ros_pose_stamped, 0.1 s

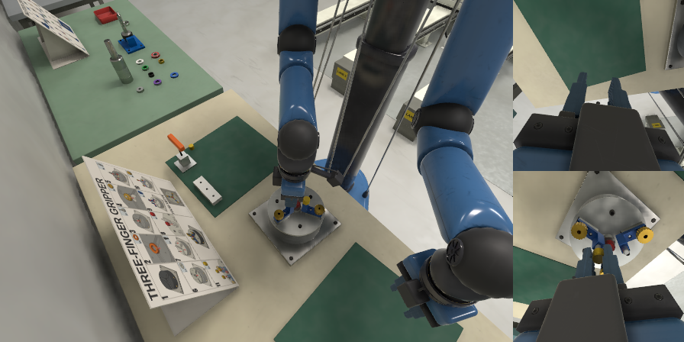R 455 121 163, -1 0 -100, -79 -62 1, 17. L 490 426 223, 0 0 -100, -48 -88 0, 35. Base. Camera 730 321 763, -37 -44 -82, -72 69 -5
right_pose: {position: {x: 0.4552, y: 0.1213, z: 0.1628}, orientation: {x: 0.899, y: -0.438, z: -0.002, w: 0.003}}
right_gripper: {position: 0.0168}
left_pose: {position: {x: 0.4896, y: 0.4262, z: 0.2230}, orientation: {x: 0.968, y: -0.249, z: 0.001, w: 0.001}}
left_gripper: {position: 0.0345}
base: {forward: 0.0000, left: 0.0000, turn_left: 0.000}

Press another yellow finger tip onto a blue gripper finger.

right_pose: {position: {x: 0.4554, y: 0.1214, z: 0.1565}, orientation: {x: 0.899, y: -0.438, z: -0.002, w: 0.002}}
right_gripper: {position: 0.0087}
left_pose: {position: {x: 0.4896, y: 0.4261, z: 0.2230}, orientation: {x: 0.968, y: -0.249, z: 0.001, w: 0.001}}
base: {forward: 0.0000, left: -0.0001, turn_left: 0.000}
